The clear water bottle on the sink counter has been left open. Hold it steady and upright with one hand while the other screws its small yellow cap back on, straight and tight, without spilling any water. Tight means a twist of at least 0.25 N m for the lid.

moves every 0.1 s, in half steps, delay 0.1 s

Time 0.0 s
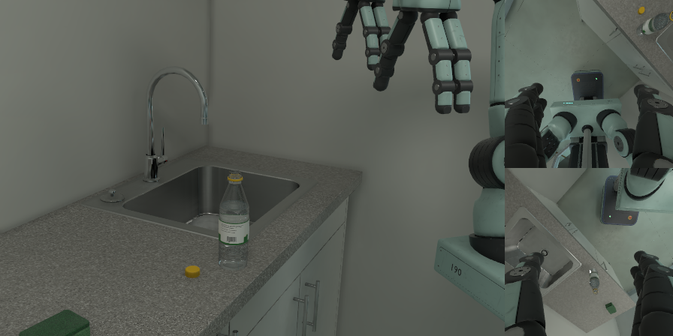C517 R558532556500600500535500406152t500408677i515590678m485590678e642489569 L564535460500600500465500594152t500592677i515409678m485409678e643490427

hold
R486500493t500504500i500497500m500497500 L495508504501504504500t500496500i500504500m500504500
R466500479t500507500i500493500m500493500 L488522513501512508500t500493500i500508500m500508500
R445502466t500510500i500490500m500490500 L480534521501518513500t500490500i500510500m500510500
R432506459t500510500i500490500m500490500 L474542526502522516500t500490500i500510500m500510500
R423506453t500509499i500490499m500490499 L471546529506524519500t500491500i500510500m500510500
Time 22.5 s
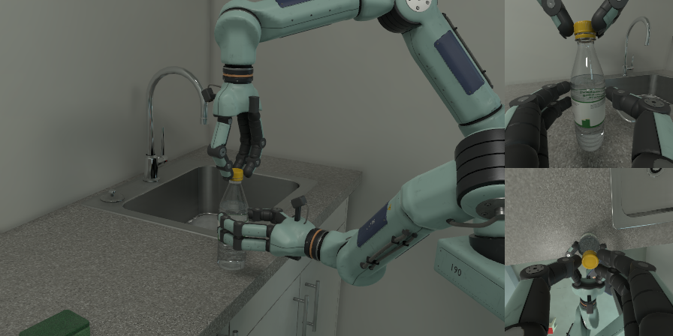C517 R495587518500600500559500580024t500476676i515523678m485522678e579505545 L497615517417500556556500583058t500539676i515460678m485459678e583555419

R513462506t500489500i500510500m500512500 L524500484t500511501i500490500m500491500
R526460511t500488500i500511500m500512500 L530498479t500513501i500489500m500490500
R542464520t500490500i500510500m500510500 L538496476t500512501i500489500m500489500
R558470526i500506500 L543494472t500510500i500491500m500490500
R571476532 L546492469m500494500e512482471
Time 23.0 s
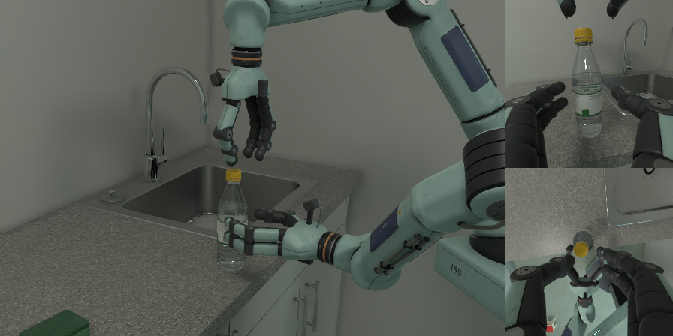C517 R500579520500600500560500580049t500463676i515535678m485535678e585501548 L504615512417500556556500583083t500553677i515448678m485448678e584553414

R579484535 L549490467
R577490536 L547490468
R572494534 L544488469
R561496527 L536488477
R550496523 L530488479
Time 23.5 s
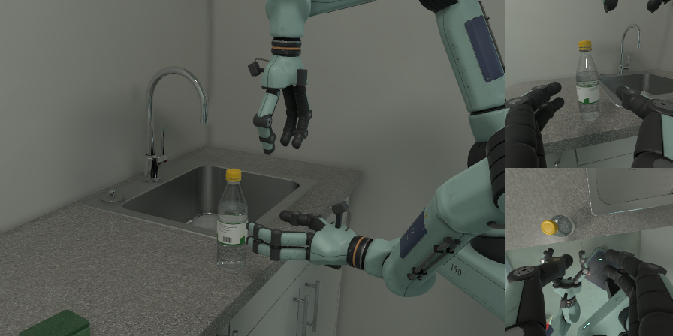C517 R519575529499600500560501580055t500460676i515538678m485538678e603493558 L516613504417501556556500583094t500559677i515442678m485442678e588548405

R540496518 L524490484
R531498513 L518494486
L510496494
R504500500
hold
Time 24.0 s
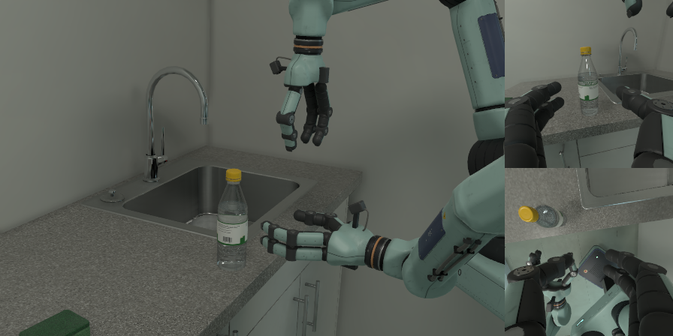C517 R529574534499600500560500580055t500460676i515538678m485538678e612491563 L522610500417500556556500583094t500559677i515442678m485442678e590546401

R500500500
hold
hold
hold
hold
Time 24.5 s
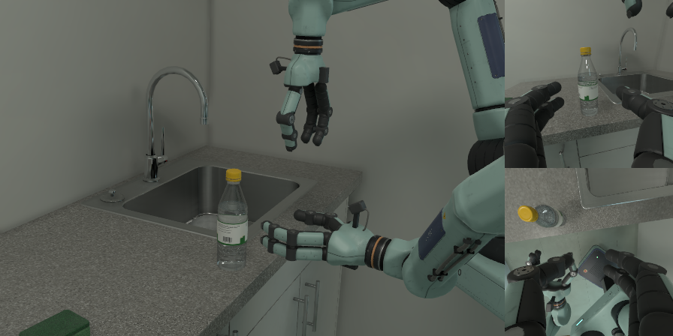C517 R529574534500600500560500580055t500460676i515538678m485538678e612491563 L522611500417500556556500583094t500559677i515442678m485442678e590546401

hold
hold
hold
hold
hold
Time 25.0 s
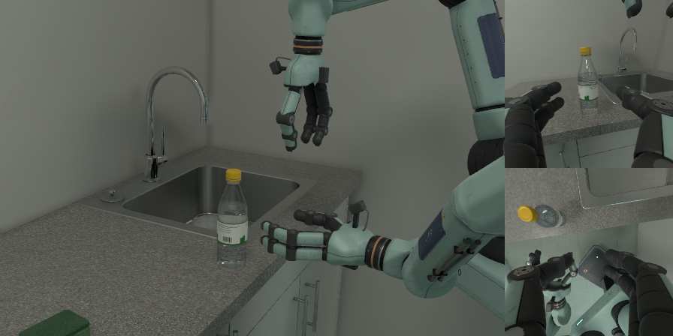C517 R529574534500600500560500580055t500460676i515538678m485538678e612491563 L522611500417500556556500583094t500559677i515442678m485442678e590546401

done
